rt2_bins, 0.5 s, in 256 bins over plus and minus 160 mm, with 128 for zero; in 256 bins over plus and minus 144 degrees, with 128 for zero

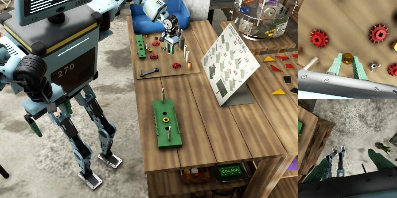R 407 -303 390, 0 0 -100, 0 -100 0, 110. L 210 634 64, 1 1 -100, -96 26 -1, 29. Base. Camera 999 -503 1012, -47 53 -71, 78 63 -4

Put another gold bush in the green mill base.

0 128 128 128 128 128 128 0 175 54 157 128 128 134 254 128 128 128
